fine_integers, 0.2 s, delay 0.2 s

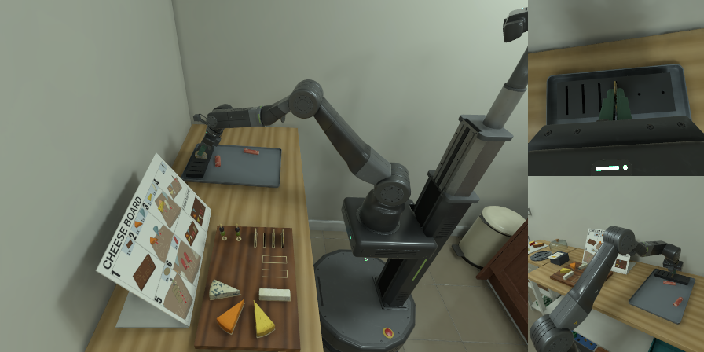R 804 -270 58, 52 -3 -85, -6 -100 0, 3. Base. Camera 516 774 782, 0 -78 -63, -100 -2 2
80436,-27021,5826,30071,-943,8472,284,0,0,0

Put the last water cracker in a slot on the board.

80505,-27006,8006,30072,-946,8467,576,1,1,0
